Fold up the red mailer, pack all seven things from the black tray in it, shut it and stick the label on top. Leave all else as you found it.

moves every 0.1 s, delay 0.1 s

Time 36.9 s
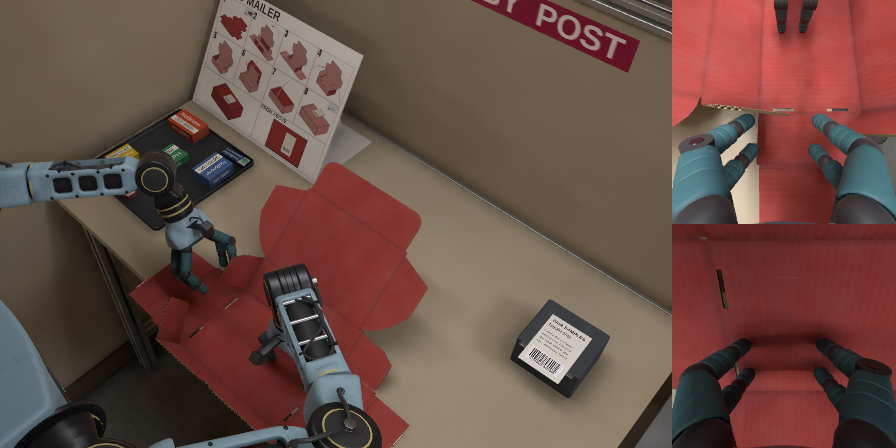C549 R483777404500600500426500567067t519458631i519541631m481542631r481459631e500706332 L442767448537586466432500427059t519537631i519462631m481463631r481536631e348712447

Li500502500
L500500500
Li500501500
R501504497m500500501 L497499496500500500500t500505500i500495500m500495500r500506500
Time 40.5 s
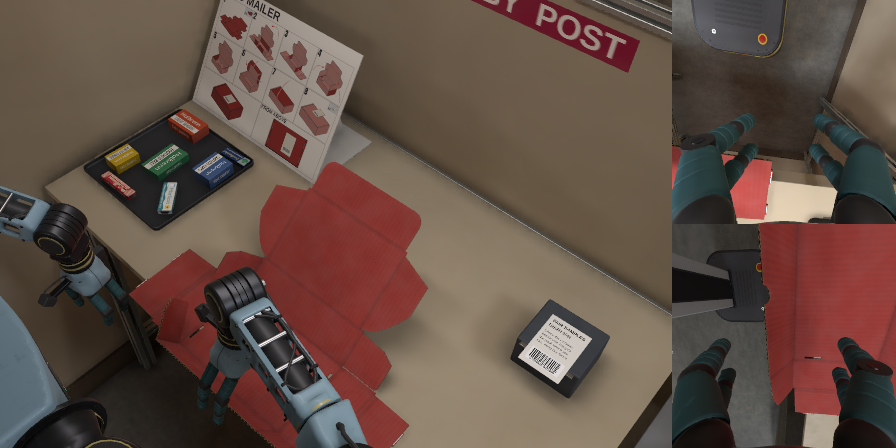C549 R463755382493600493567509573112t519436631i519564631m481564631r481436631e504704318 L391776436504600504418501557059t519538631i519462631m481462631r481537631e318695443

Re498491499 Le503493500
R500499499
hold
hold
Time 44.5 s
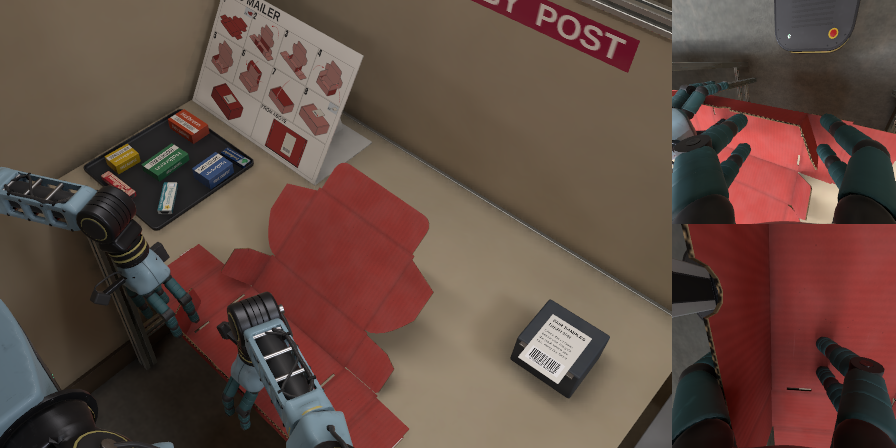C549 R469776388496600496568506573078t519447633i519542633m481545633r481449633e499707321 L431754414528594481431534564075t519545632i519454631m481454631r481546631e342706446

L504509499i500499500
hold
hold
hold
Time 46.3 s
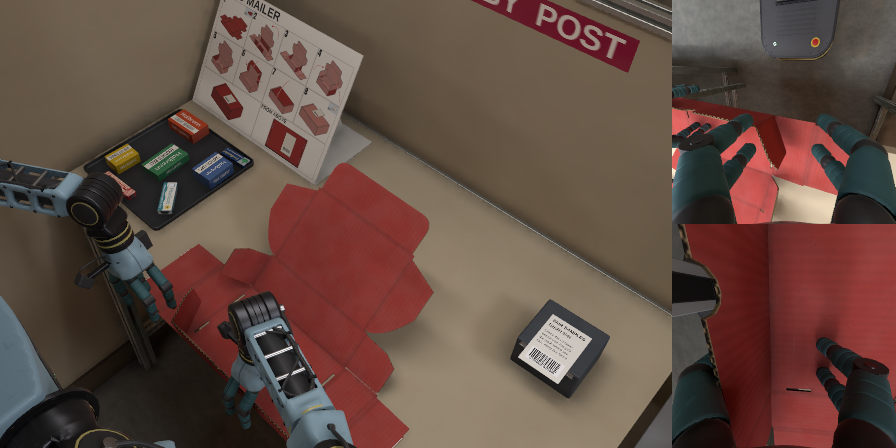C549 R469776388496600495568507573077t519448632i519541632m481545632r481450632e499707321 L418757425522596482428528564065t519542632i519460631m481460631r481540631e332699446

L469511518507497507500t500499500m500499500r500501500
L469511517507497506500i500501500m500501500r500499500
Ri500497500r500501501 L472515517507498506500t500496500i500507500m500506500r500494500
L474519516507498506500t500498500i500501500m500501500r500499500
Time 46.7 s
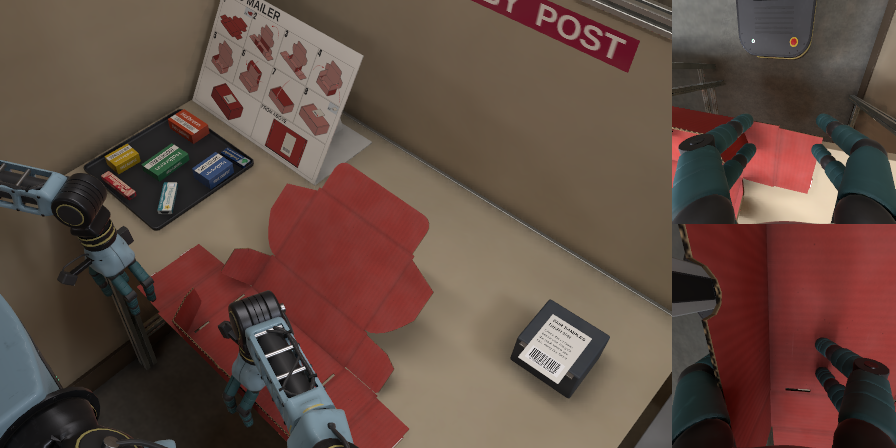C549 R469776388496600495568507573073t519451632i519540631m481544631r481453632e499707321 L408761431515598490425519563065t519541632i519460631m481460631r481540631e325695445

Rm500496501 L477523515506498506500t500496500i500506500m500506500r500494500
Rr500502500 L478526514506497506500t500499500i500498500m500498500r500502500
L479527514507497506500
L480526513507498506500
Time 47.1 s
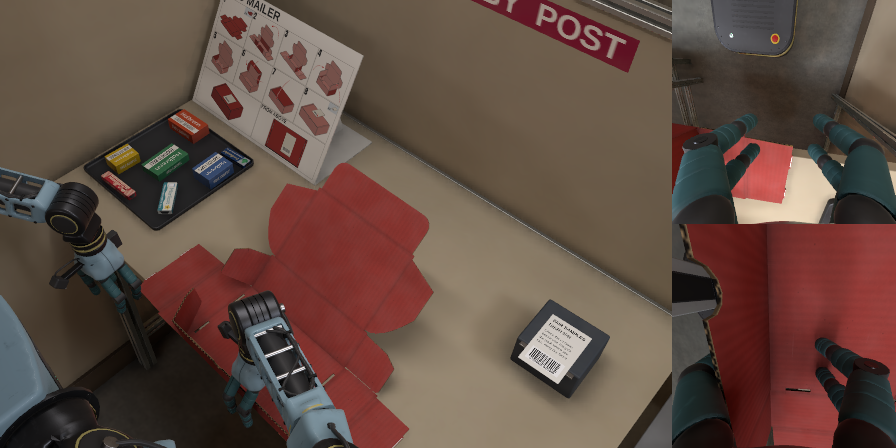C549 R469776388496600495568507573072t519452632i519540631m481544631r481453632e499707321 L398770438508600498422507562057t519538632i519464631m481464631r481536631e321693444

L487517509
Rt500505500i500492500m500490500r500506500
L499502501
hold
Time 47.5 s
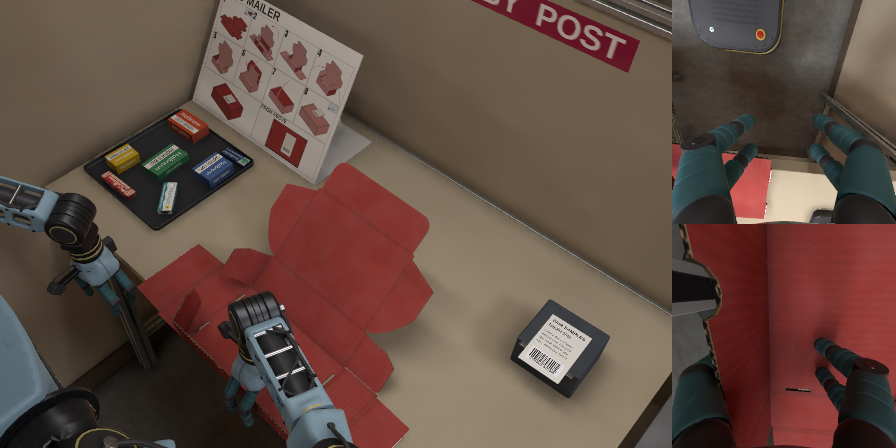C549 R469776388496600495568507573071t519452632i519539631m481544631r481454632e499707321 L394776441504600503421501561059t519538632i519462631m481462631r481538631e321694443

R499505497m500490500
hold
Rm500492500
Rm500494500
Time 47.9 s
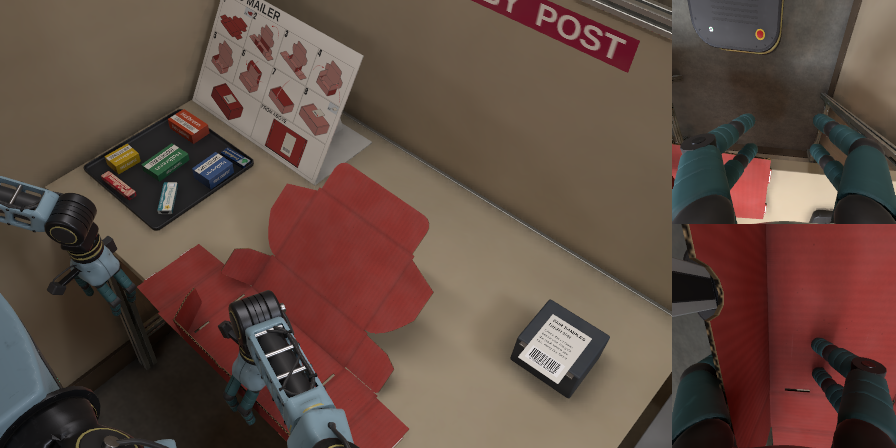C549 R469776388495600495568507573064t519456632i519536631m481539631r481458632e499707321 L394776441504600503421501561060t519538632i519462631m481462631r481538631e321694443

Rm500496500
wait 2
Rt500505499i500490499m500492499r500507499
hold
L500499497
Ri500495500m500497500
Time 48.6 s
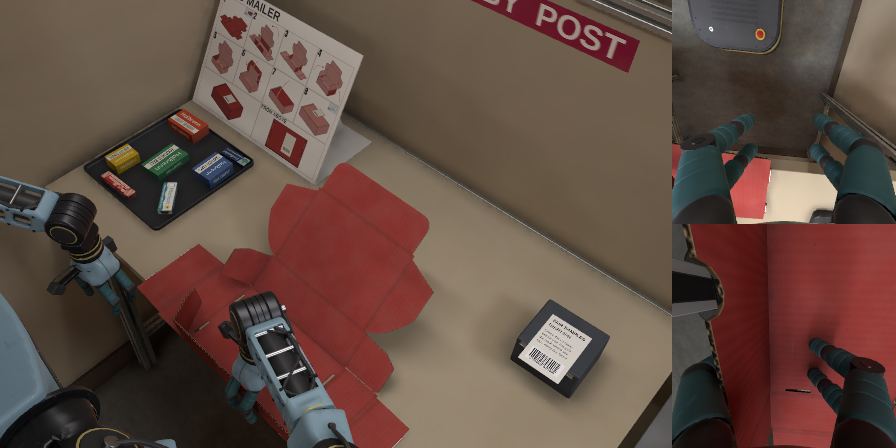C549 R469777388495600495568507573058t519460631i519533631m481534630r481461631e499707321 L394776441504600503421501561060t519538632i519462631m481462631r481538631e321694443

hold
hold
R500505498r500501500 L498513498510504493500
Rt500502500i500499500r500502500 L497526498519509485500
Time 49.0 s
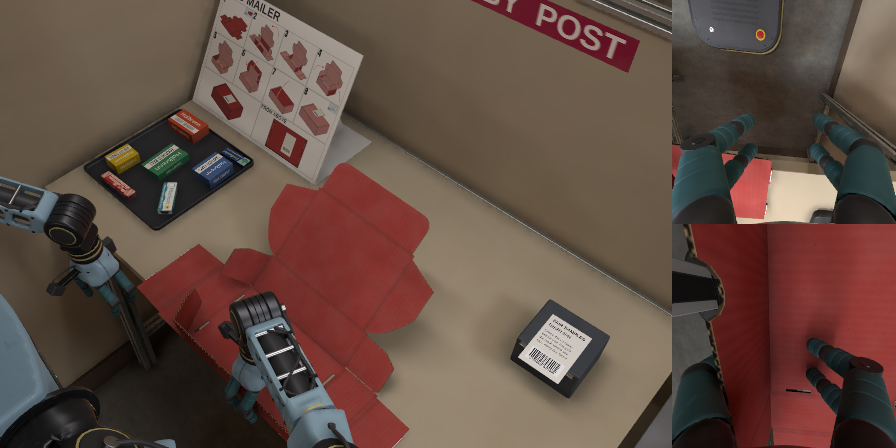C549 R469777388495600494568508573054t519461631i519531630m481533630r481463631e499707321 L394776441504600504421501561060t519538632i519462631m481462631r481538631e320694443

R501506499t500505500i500494500m500494500r500508500 L497532497526511479500
Rt500506500i500492500m500492500r500510500 L500528497527510476500
R501506499i500492499 L502522499528506475500
R501506499 L504517501528503474500
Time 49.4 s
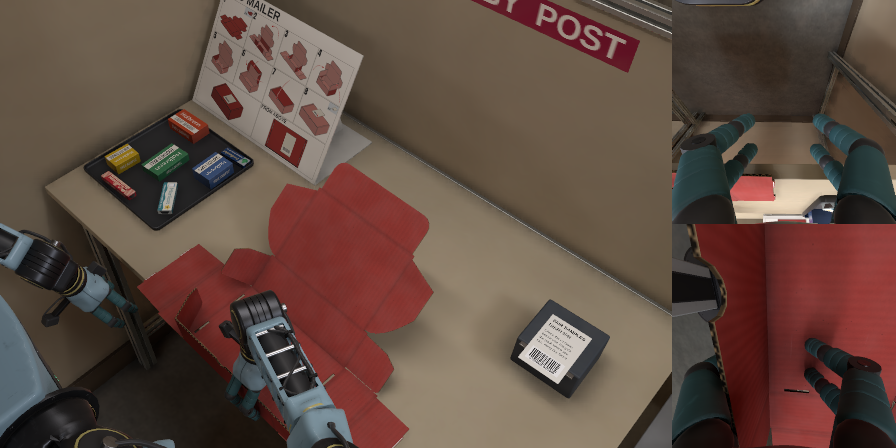C549 R469777388495600495568507573047t519466631i519529630m481530630r481469631e499707321 L394786442530590531428500570060t519538632i519462631m481462631r481538631e316695439

Rm500494499r500505499 L505514502528502473500e496525482
R501506498t500502500i500496500m500493500r500506499 L507511502526501474500
Rt500508499i500491499m500487499r500513498 L510507504518501481500
Rt500507499i500493499m500488499r500512498 L513502508
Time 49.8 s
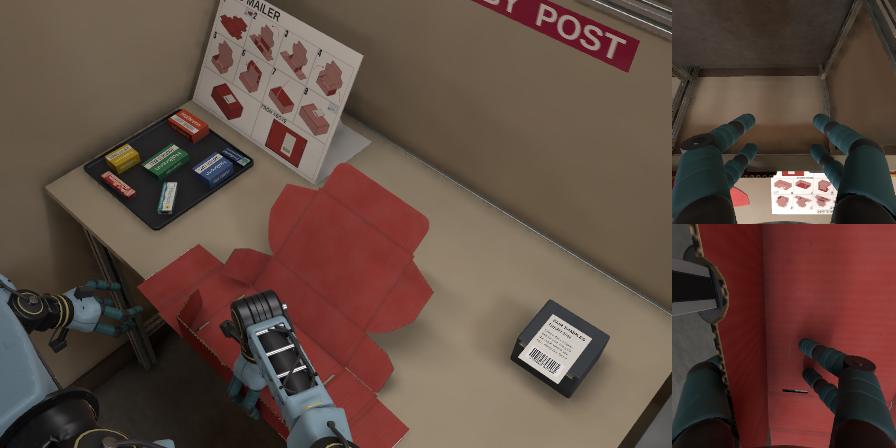C549 R469777389496600494568507573038t519468631i519522629m481528630r481469631e499707322 L396791444555563555429499571060t519538632i519462631m481462631r481538631e314703433

Rt500503500i500497500m500491500r500509499 L514499512
Rt500500499i500503501m500497501r500506500 L515495514
R501505499t500498500i500505501m500502501r500503499 L510480510499500499500
Ri500506501m500504502r500503500 L505465506496500499500
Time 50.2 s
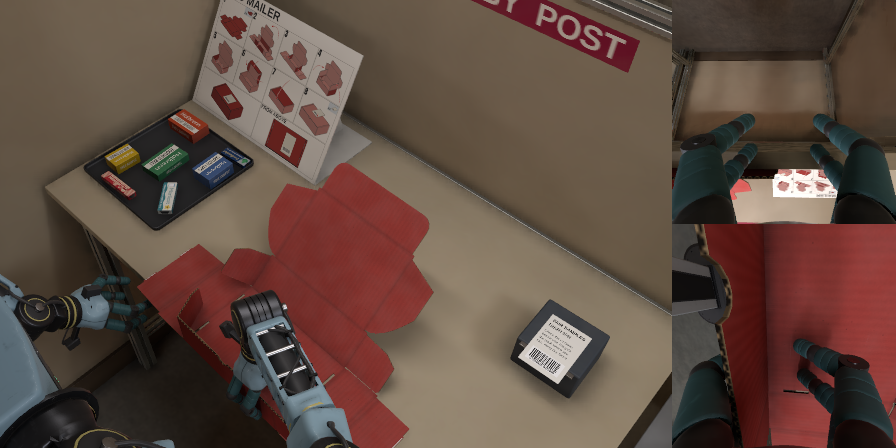C549 R469777389495600494568508573031t519470630i519517629m481522629r481470631e499707322 L401790448558557558429500571060t519538632i519462631m481462631r481538631e316706432

Rt500498501m500505502r500502500 L502456501487501500500
Ri500507502m500504502r500502500 L503455499477502501500t500503500i500497500m500497500r500503500
L507453496471503502500m500496500
Rr500501500 L512450491469504502500t500505500i500495500m500493500r500505500
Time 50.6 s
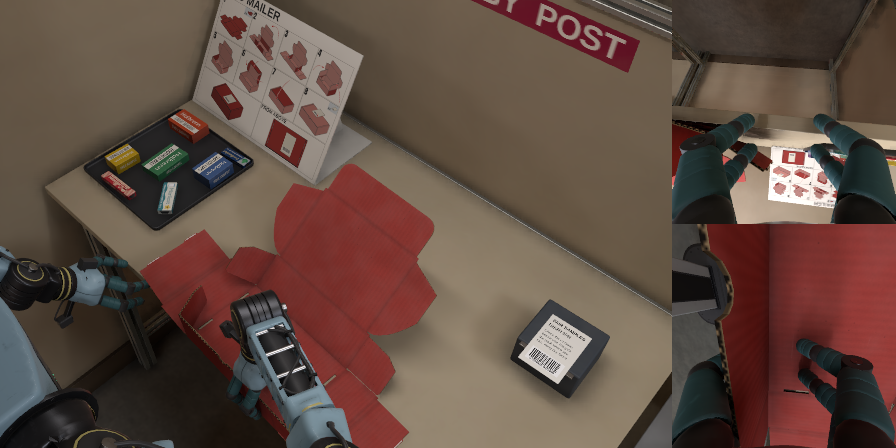C549 R469777389496600494568507573037t519468631i519521629m481524629r481469631e499707322 L402776449558567546430512570062t519539632i519461631m481462631r481539631e312694436

Rt500501500i500511502m500509502r500499500 L521448483471505503500m500493500
Ri500514502m500510502r500499500 L528451476475506505500t500505500i500495500m500495500r500505500
Ri500516502m500512502 L523466479483506504500
Ri500516502m500512502 L514484487m500499500
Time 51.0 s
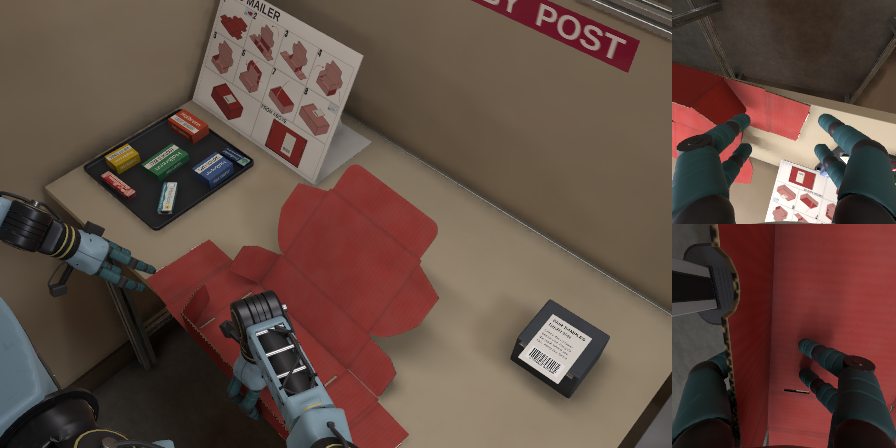C549 R469777388495600494568507573039t519468631i519523629m481525630r481469631e499707322 L408759442556581518432532567072t519544632i519456631m481455631r481544631e310680439

Ri500517502m500513502 L505496496
Ri500517502m500513502
Ri500517503m500514503
R501501500500500500500i500517502m500514503
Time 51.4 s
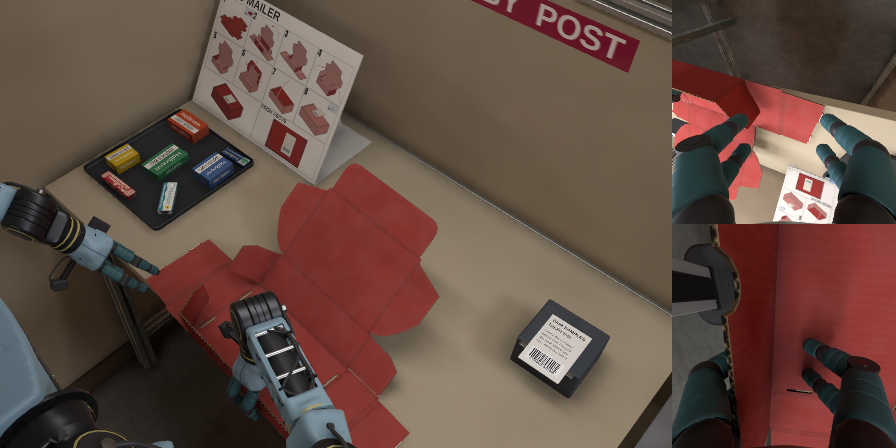C549 R469777388495600495568507573043t519469631i519528630m481528630r481469631e499707321 L410756440555582513434534567075t519546632i519455631m481454631r481545631e311680440

Ri500517502
hold
L501500499
Ri500504501
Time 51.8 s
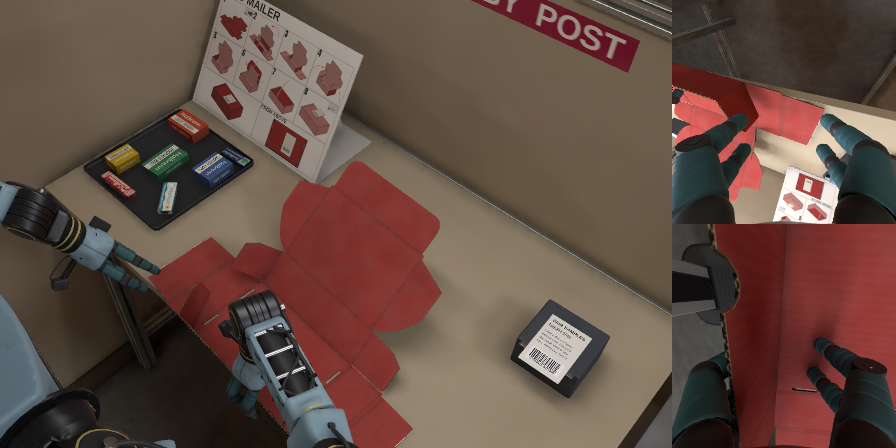C549 R469776389496600495568506573054t519469631i519539632m481534632r481469631e499707321 L410757441555582513434534567075t519546632i519455631m481454631r481545631e311680440

R501504499i500502500m500506500 L504497495498501501500
R502508499498500503500i500499500r500501501 L516489485493503505500
R503511499497499503500i500498500m500504500 L529482474488505510500i500501500m500501500r500498500
R503511498497499503500i500496500 L537481466487507513500t500496500i500508500m500508500r500492500
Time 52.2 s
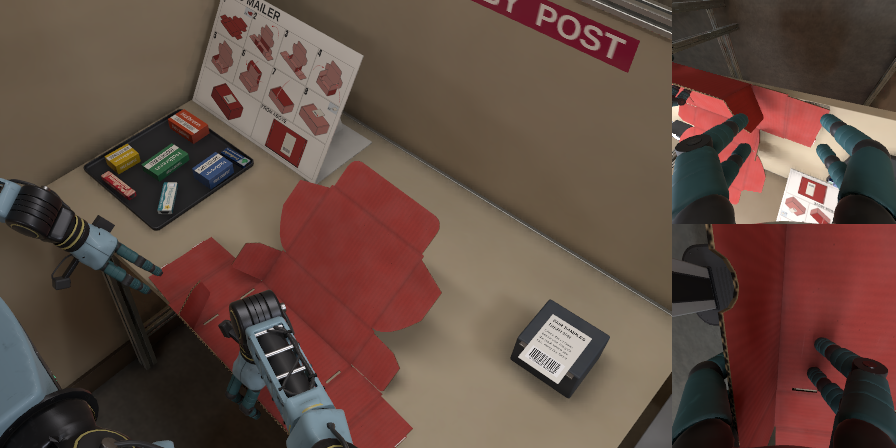C549 R469776389496600495568506573055t519469631i519540632m481534632r481468631e499707321 L412755439554584510434535567075t519546632i519455631m481454631r481545631e312681441

Ri500495501m500504501r500501500 L540484465487508514500t499500500i500501500m500501500r500498500
Ri500494501m500504501 L539492466488507513500t500494500i500509500m500510500r500491500
Ri500493501m500504501 L536499469489506512500t500493500i500509500m500510500r500491500
Ri500492501 L529507474491506510500t500496500i500505500m500505500r500495500
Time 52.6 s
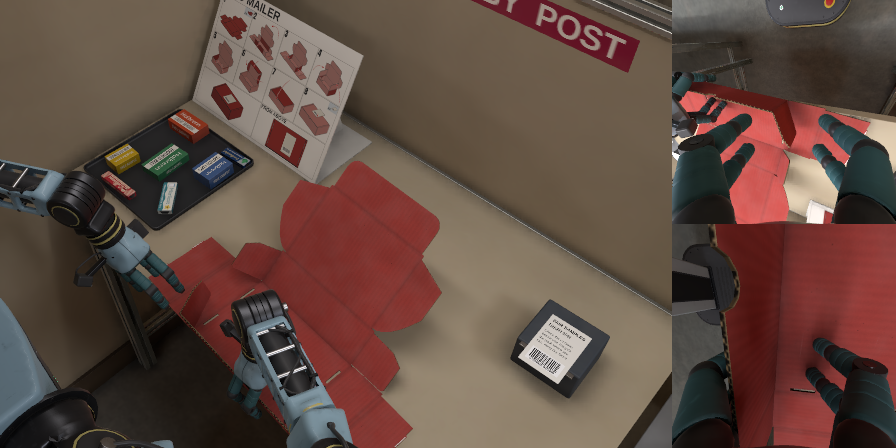C549 R470776389495600495568507573053t519469631i519538631m481532631r481469632e499707321 L426750425538592490434534567066t519542632i519460631m481460631r481539631e328696446

Ri500491501 L522511480492505508500t500503500i500495500m500495500r500505500
Ri500490501m500505501 L516515485494503506500t500507500i500489500m500489500r500511500
Ri500490500m500505501r500501499 L512516489495502505500i500491500
Ri500489500 L509516493496502504500
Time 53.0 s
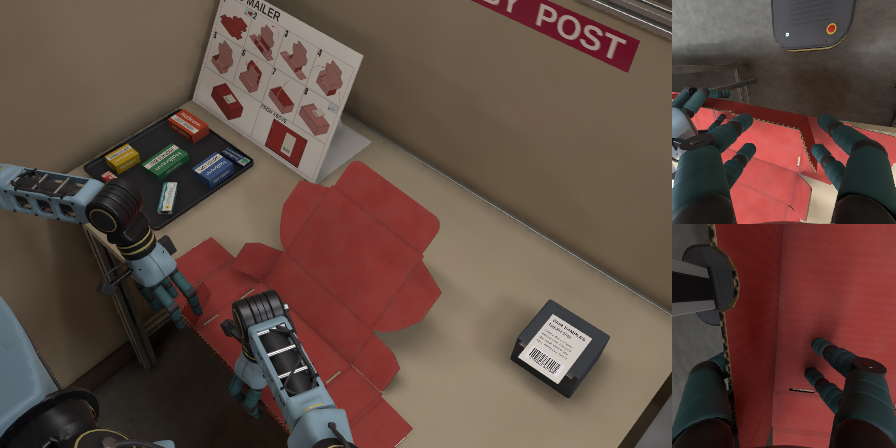C549 R470776389495600496568506573052t519469631i519537631m481531631r481469631e499707321 L432753418529594480434534567067t519543632i519460632m481460631r481540631e343705446

Ri500488500 L506513495497502503500r500502500
Ri500487500 L503508497498501502500
Ri500486500r500502500
Ri500485500
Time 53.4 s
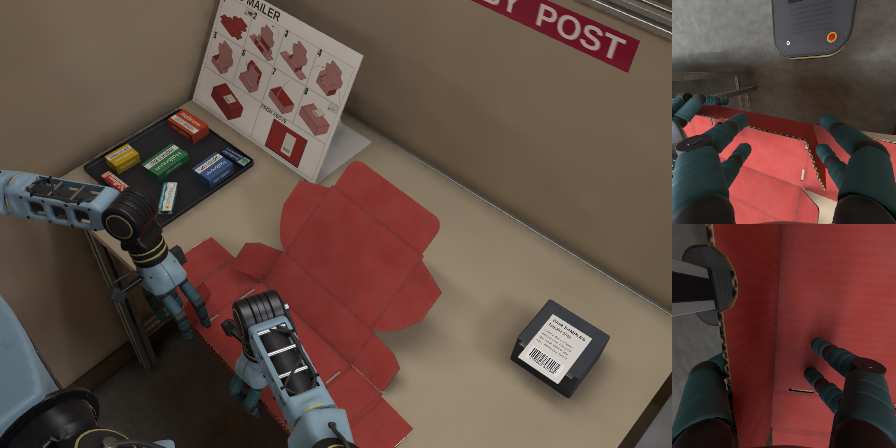C549 R470777389495600496568506573051t519469631i519536631m481531631r481469631e499707321 L435758416524594476434534567074t519545632i519455632m481455631r481545631e347708445

hold
Ri500484499
R499510495496501503500t500497500i500487500m500510501r500497501 L498497506501500500500i500501500m500501500r500498500
R499509495496506503500m500511501 L489490525502500499500t500496500i500507500m500507500r500493500
R498508495496509502500t500495500i500489500m500514501r500493501 L484486546505499496500t500501500i500500499m500501500r500499500
R497507493i500490500m500515500r500494500 L491490562509498493500t500494500i500509500m500509500r500491500
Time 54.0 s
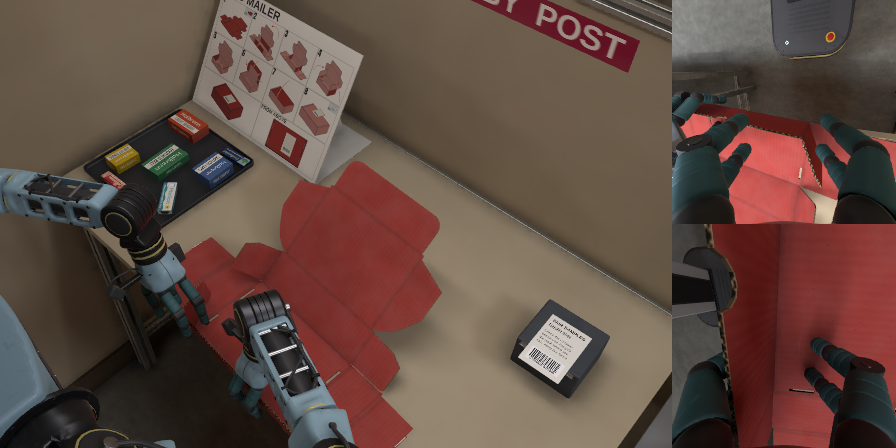C549 R470776389494600496570507572052t519467631i519535631m481531631r481467631e499707321 L433757419524594477434534567072t519545632i519456632m481456631r481544631e345707446

R496506491t500495500i500494500m500517500r500492500 L504497569513497490500t500501500i500500499m500501500r500499500
R494505490497501502500i500495500m500516500 L516504570515497489500t500497500i500506500m500506500r500494500
R493503489t500495500i500498501m500515499r500495500 L524510568516496489500i500498500m500498500r500502500
R491502489i500500501m500512499r500498500 L531515565516495490500t500499499e517505502
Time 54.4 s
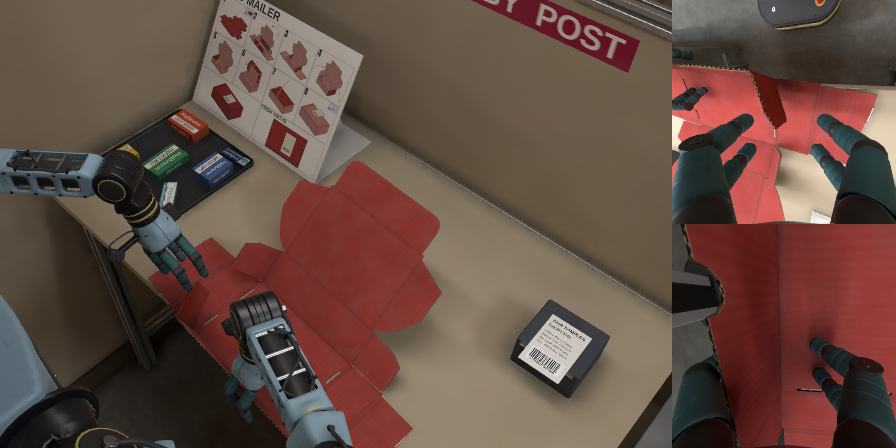C549 R468776388494600495574507567056t519462631i519534631m481542631r481460631e499708320 L433755443535593489436532570066t519543632i519461631m481461631r481539631e338701447

R490500489t500495500i500504501m500511499r500497500 L536519562515495490500t500498500i500498500m500498500r500502500
R487500488498500502500i500504500m500498500 L539521560514495490500t500499500
R486500487t500495500i500505500r500495500 L535523552513496491500t500499500
R486500488i500505500m500493501 L523527534
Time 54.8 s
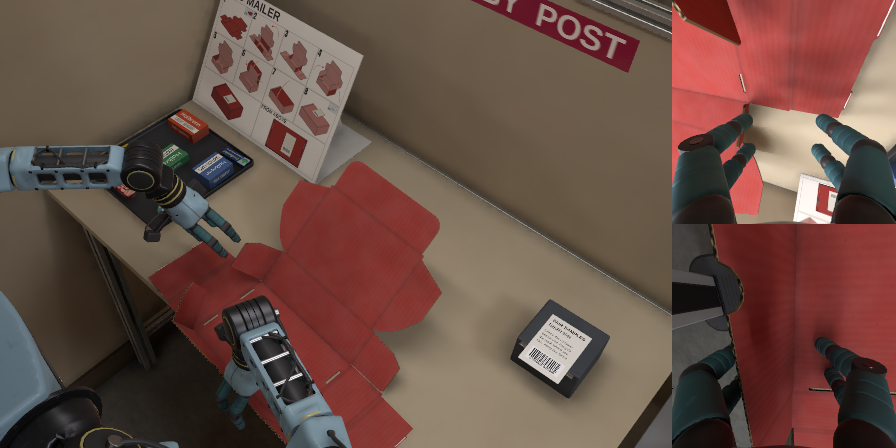C549 R465776385493600495574508567068t519457631i519541632m481554630r481457631e499708319 L446762466546589506436528571065t519540631i519460631m481460632r481540631e346704448

R487500488t500495500i500507500m500498501r500495500 L510529514506498497500
R489501490i500506500 L502526502
R490501491t500495500i500507499m500504500r500495500 L499519497
R493501493i500505499m500503500 L495511494
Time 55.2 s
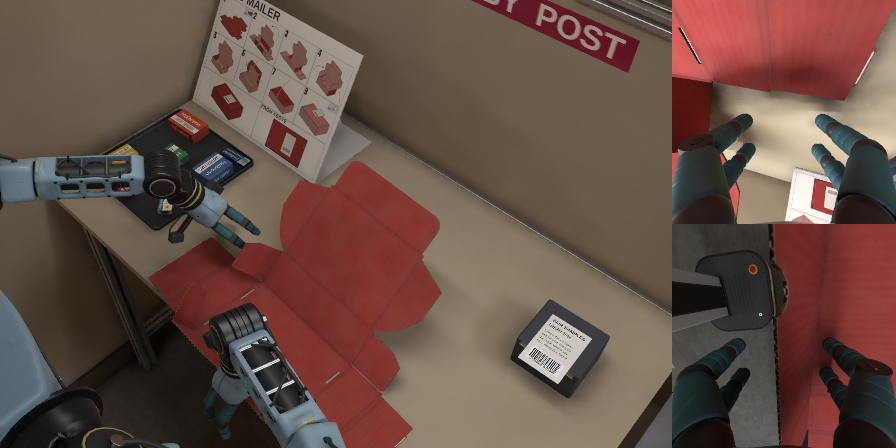C549 R461776382493600494574509567082t519452631i519550632m481549631r481452632e498709317 L452771475550585514435526572064t519540631i519460631m481460632r481540631e352708446

R494500494t500495500i500506499m500505500r500494500 L493505492
R495500494m500504500 L492504491499499500500
R495500494499499500500t500495500m500505500r500494500 L492504492
R495500492500498500500m500504500 L491503491499498500500t501502500
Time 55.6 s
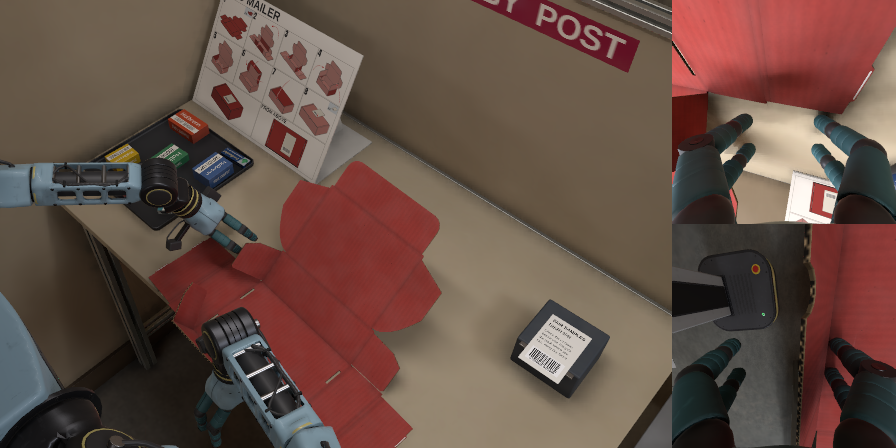C549 R459776379493600494574510567094t519446631i519556631m481555631r481447632e498710316 L450773474550585516435525572063t518539631i519460631m481460632r481540631e350709445

R494500490500497500500t500495500i500502501m500505500r500495500 L489503489499497500500
R494500489500497501500i500502501m500504500 L487503488499497500500t501503500
R494500488t500495500i500504501m500506500r500495500 L486503488499497500500
R494500489499498500500 L486503489499497500500
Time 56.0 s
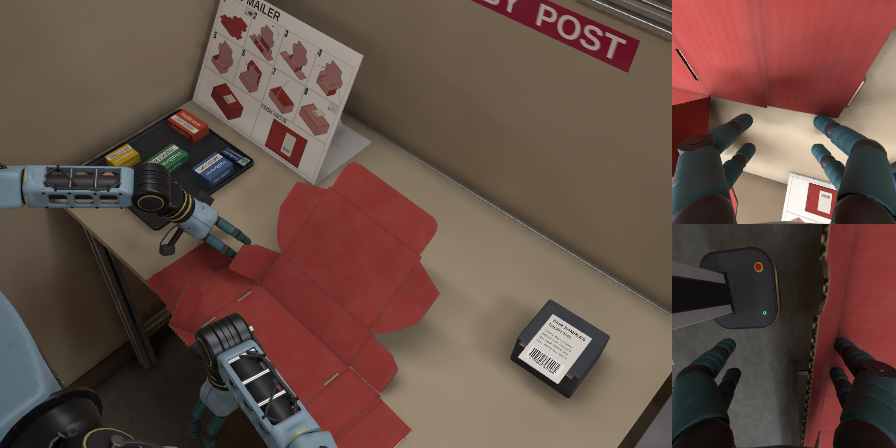C549 R457776377493600494572510569103t519441631i519561631m481561631r481441632e498710315 L447773471549585517433525570063t518539631i519460631m481460632r481540631e347709445

R494500490499497500500t500496500i500503501m500505500r500496500 L488503490t502503501
R495500492m500502501 L491503491499498500500t502504501
R496500493i500500501m500500501 L493503493
Ri500498501m500498501
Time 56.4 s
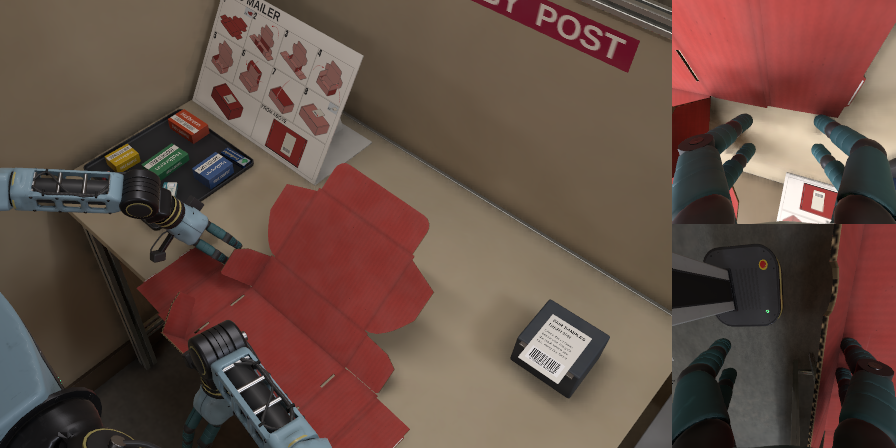C549 R455776373493599493570510571112t519436631i519567630m481568630r481437632e499710313 L443773468549585518431525568063t518539631i519460631m481460632r481540631e342708444

Rm500497501 L497504497
Ri500496502m500496501 Lt501504500
R500500500500500500500i500496501m500496500
Ri500495501m500496500
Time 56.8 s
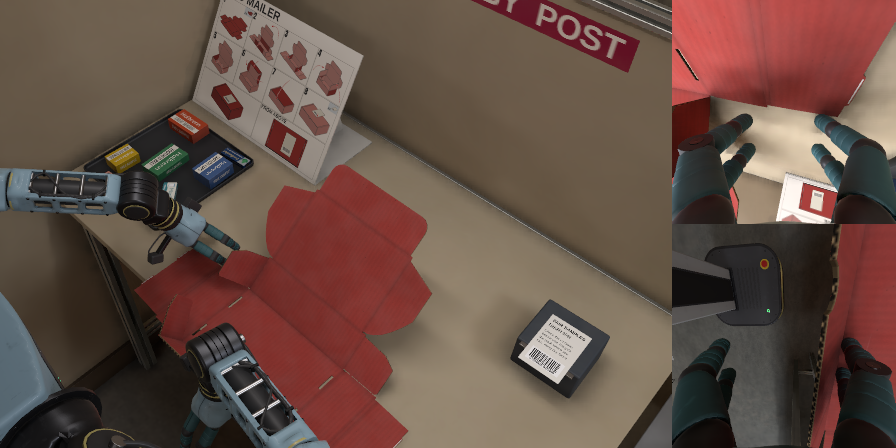C549 R454776372493599493569510571112t519436631i519567631m481567631r481436632e499710312 L442773468549585519431525568064t519539631i519460631m481460632r481540631e342708444

Rm500496500
hold
R499500499i500497501
R500500500t500498500i500500501m500502501r500498500 L498502498
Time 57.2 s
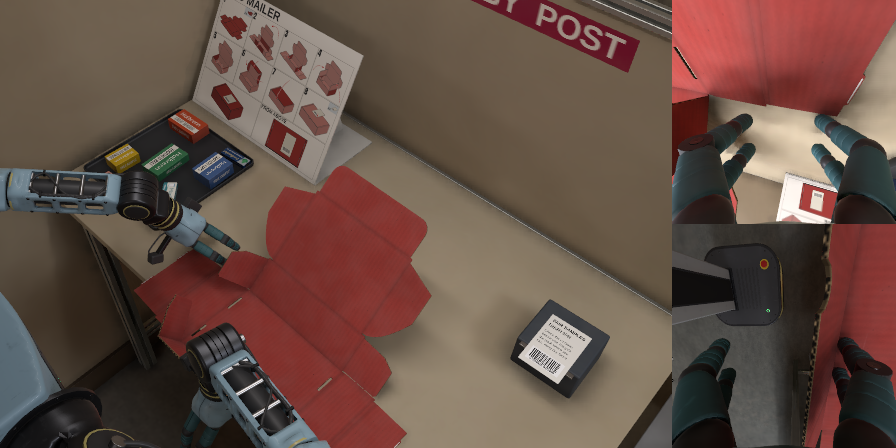C549 R454776372493600493569510571112t519436631i519564631m481563631r481436632e499710312 L442773468549585519431524568064t519539631i519460631m481460632r481540631e342708444

R502498504500501500500i500501501e502496504 L499497498t501505500
R506496509500502500500i500501500m500503500 L498489498
R513496516i500502500 L495478497499499499500t501504499
R519498520i500502499 L487471494498500499500t500499500i500499500r500501500
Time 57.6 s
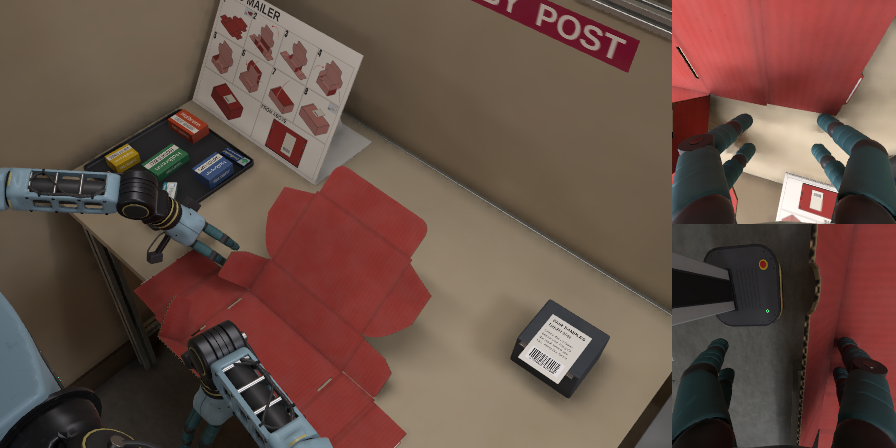C549 R455775374493600493570510571112t519434631i519564632m481565632r481434631e499709313 L442772467548586518431525568067t519543631i519460631m481460632r481540631e341708444

R520500520 L473474486494501497500
R517502517t500502500i500499500m500498500r500502500 L461481479490503496500t499498500i500498500m500498500r500502500
R512505512t500506502i500492503m500492503r500508503 L454486475487503495500
R507507507t500503500i500497500m500497500r500503500 L452488474486504494500t499501500i500498500m500497500r500503500
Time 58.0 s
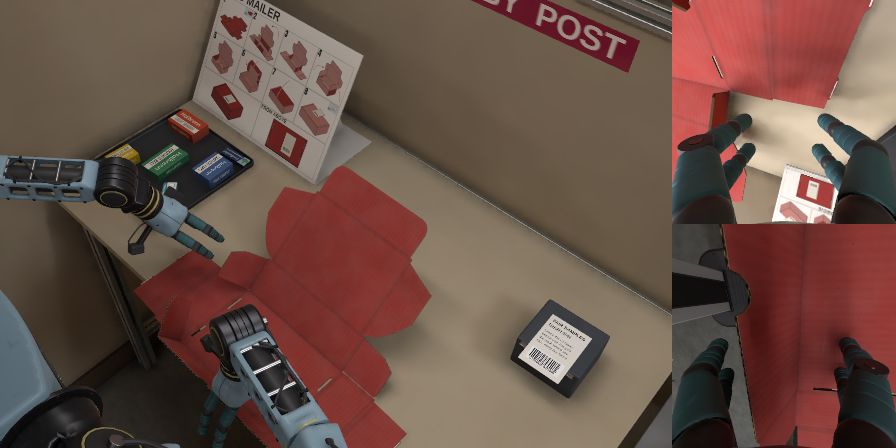C549 R462775381492599493571511570112t519434631i519566631m481566631r481434632e499708317 L434763464551585513432531567067t519542631i519459631m481459632r481541631e331701445

R504507503t500507502i500488503m500488503r500512503 L452491474486504494500
R503509501t500513503i500479504m500479504r500521504 L452497475485504493500t500502500i500497500m500497500r500503500
R503508501t500521503i500466503m500466503r500533503 L453508478484504492500t500502500i500498500
R502509501t500514502i500474503m500474503r500523502 L453518482484503490500t500503500i500497500m500497500r500503500
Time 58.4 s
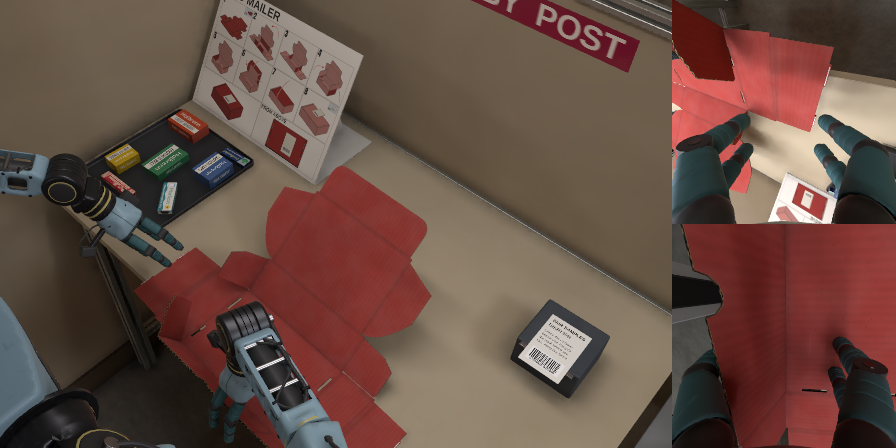C549 R464776383494600495571508570099t519443633i519558633m481558633r481445634e499708318 L416759454557582497438546563070t518543631i519457631m481457632r481543631e315687442

Rt500503500i500485501m500485501r500508500 L453525484484502489500
R499510498t500494498i500497499m500497499r500492498 L456529489485501489500
R499510497t500491497i500503498m500503498r500486497 L467537499486501488500
R500509498t500494498i500502499m500502499r500490498 L479545509487501488500
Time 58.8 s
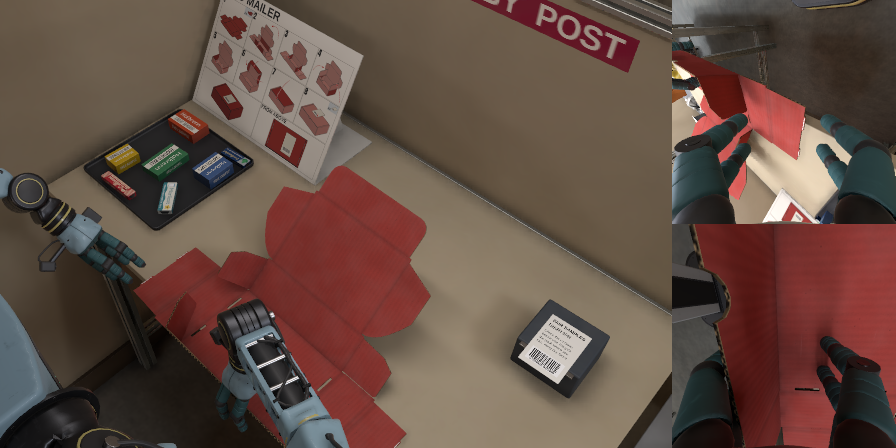C549 R465776384496600496571506570078t519453635i519547635m481547634r481461636e499708318 L400767448566572479446565554076t518546631i519454631m481454632r481546631e309678439

R501509499t500499499i500500499m500500499r500496498 L488551514487501488500
R502508500t500502500i500497500m500497500r500502499 L493553513489501490500
R503508500t500503500i500497500m500497500 L499554509e523564485
R503508500 L503549505497500498500e523556482
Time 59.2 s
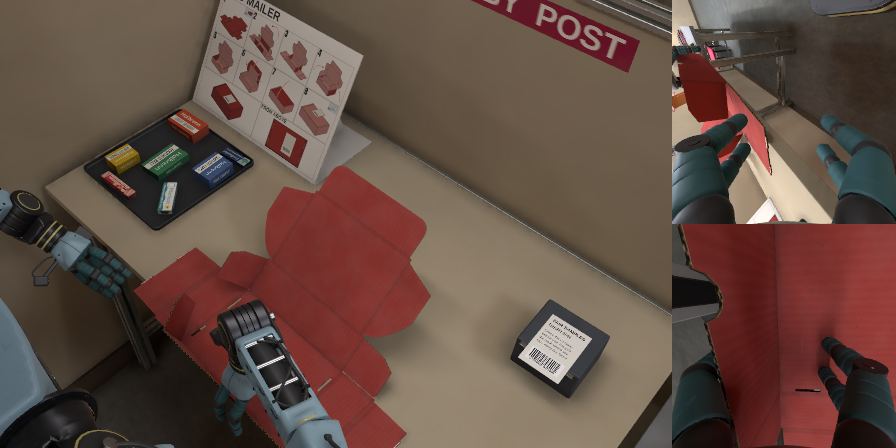C549 R465776384496600496571506570083t519448633i519548633m481548633r481452633e499708318 L394781451575559469457579544076t518546631i519454631m481454632r481546631e314695437

R502508500t500503499i500497499m500497499r500503499 L503533501
R502509500t500503499
R502509500t500504499i500497499m500497499r500504499
R502508500t500506499i500495500m500495500r500506499
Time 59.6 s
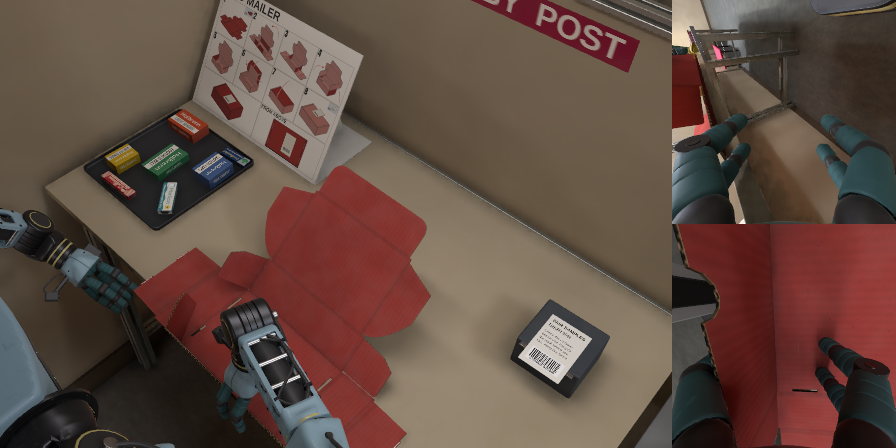C549 R466776385495600495571507570075t519452632i519544632m481544632r481455632e499708319 L394797453577554466460583540076t518546631i519454631m481454632r481546631e320710432

Rt500506499i500494500m500494500r500507499 L501500500
Rt500505500r500506500
hold
hold
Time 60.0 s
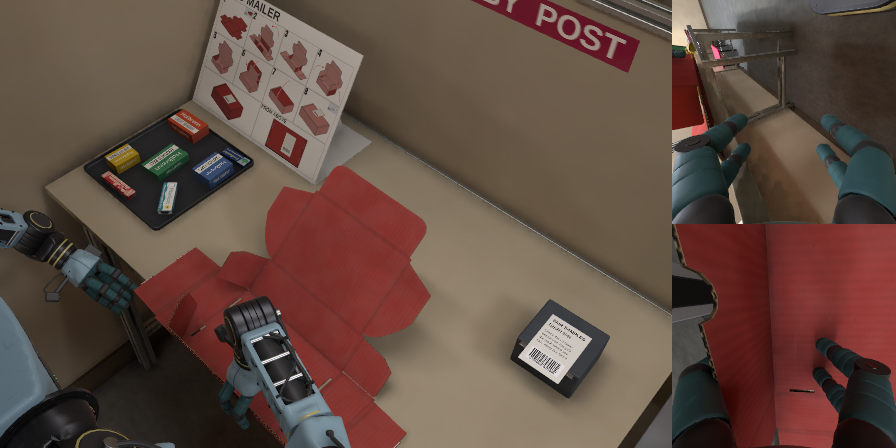C549 R467776386494600495571508570067t519458631i519541631m481540631r481460631e499708319 L394797453577554466460582541076t518546631i519454631m481454632r481546631e320710432

Rt500499500i500499500m500500501r500499500
Rt500498500i500500501
Rt500499500i500500501m500500501r500499500 L503501498
R500509498i500501500m500501500 L505503497
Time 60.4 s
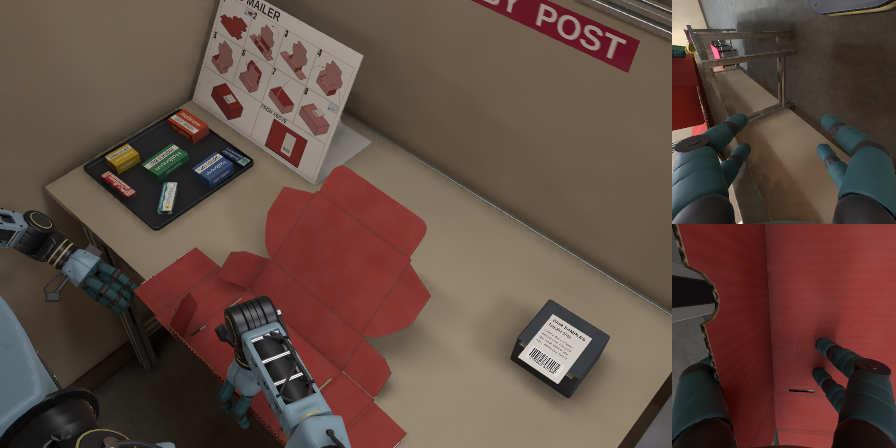C549 R467776386494600495571508570067t519457631i519541631m481540631r481460631e499708319 L394797453577555466460582541076t518546631i519454631m481454632r481546631e320710432

R501509499t500499500i500502500m500502500r500499500 L508504494e502507495
Ri500500501m500501500 L509504493e501508494
R502510500t500504500i500494500m500494500r500506500 L510504492
R502510500t500507500i500490500m500491500r500511500 L510503492
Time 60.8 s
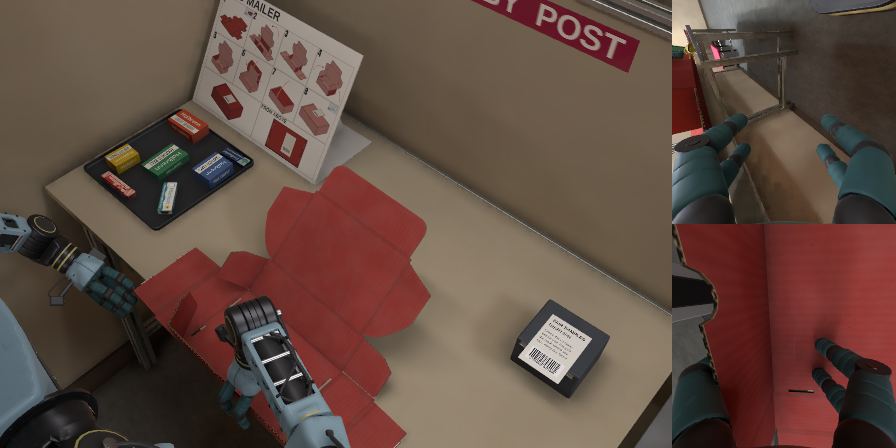C549 R467776386495600495571508570067t519456631i519540631m481540630r481458631e499708319 L396798451577554466460582541076t518546631i519454631m481454632r481546631e320712431

R502510500i500491500 L508502493
R501509499t500507499i500491500m500491500r500510499 L507500494
R500509498t500506499i500490500m500491500r500508499
R500509498t500506499i500490500m500490500r500508499 L502499498
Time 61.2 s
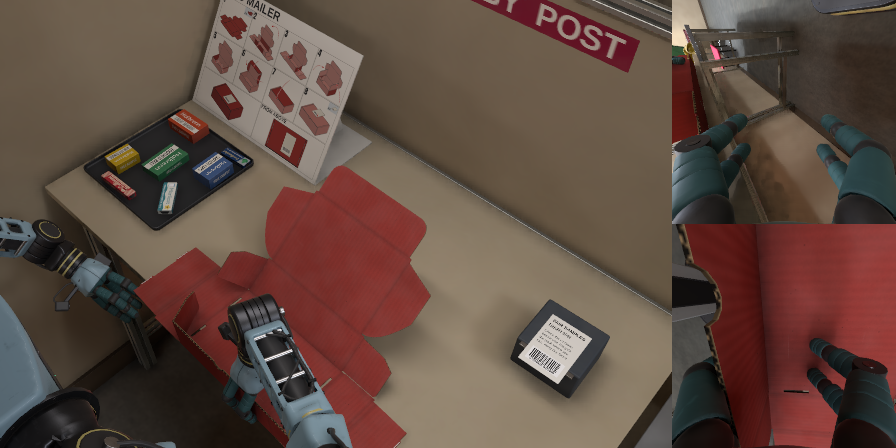C549 R468777387495600495571507570053t519465631i519534630m481533630r481468631e499708320 L400799448577555466460582541076t518546631i519454631m481454632r481546631e321713430

Rt500505500i500490500m500490500r500509499
hold
Rt500502500i500494500m500494500r500506499
Rt500501500i500496500m500496500r500504499
Rt500500501i500498501m500498501r500503500
Rt500500501i500499501m500499501r500503500
R498509496t500501500i500499500m500499500r500501500
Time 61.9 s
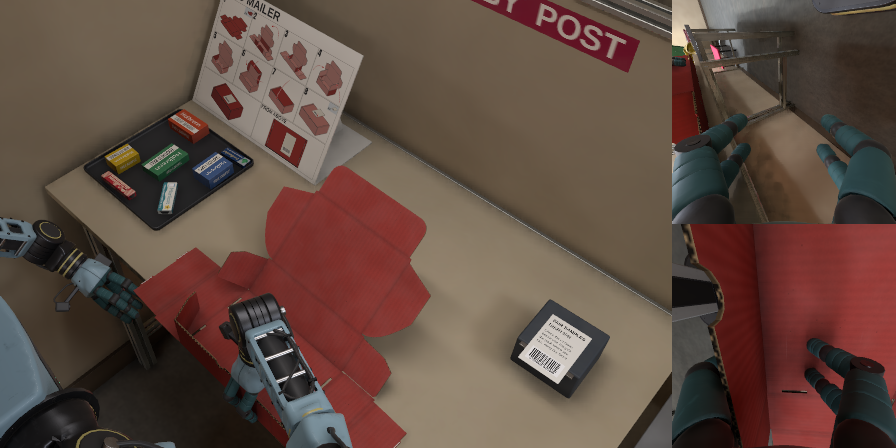C549 R469777388495600495571507570049t519466631i519531630m481531630r481466631e499708320 L400799448577555466460582541076t518546631i519454631m481454632r481546631e320713430

R497509495t500500499i500501500m500501500r500499500
R497509494t500498499i500503500m500503500r500497500
R496508494t500499500i500500501m500500501r500499500
R496508493t500498500i500502501m500502501r500498500 L500489499
R495508493t500498500i500502501m500502501r500498500 L499473499
